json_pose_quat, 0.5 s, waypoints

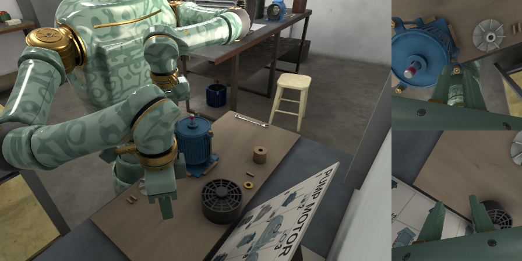R 539 -302 153, -1 0 -100, -76 65 1, 39. L 373 -118 180, 0 -1 -100, -56 -83 1, 19. Base. Camera 802 -494 553, -54 60 -58, 77 64 -5
{"right": {"position": [0.539, -0.302, 0.153], "rotation": [0.004, 0.418, -0.909, -0.004], "gripper": 0.039}, "left": {"position": [0.373, -0.118, 0.180], "rotation": [0.003, 0.956, -0.295, -0.001], "gripper": 0.019}, "base": [0.000, 0.000, 0.000]}

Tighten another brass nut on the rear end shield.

{"left": {"position": [0.373, -0.117, 0.167], "rotation": [0.003, 0.955, -0.295, -0.002]}}
